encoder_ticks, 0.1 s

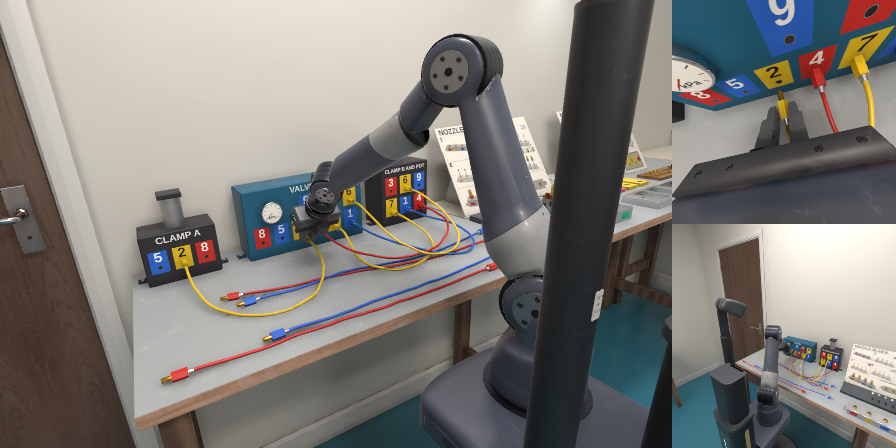R joints -23 28 92 -37 25 52, 597 170 55, 67 1 -74, 1 -100 -1, 14. Torso joints 343. Base. Camera -254 509 398, 85 -42 -33, -47 -88 -7
1783,2366,3091,1629,2332,2638,14,343,0,0,2048

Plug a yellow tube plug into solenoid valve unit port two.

1791,2376,3075,1644,2334,2617,0,343,0,0,2048
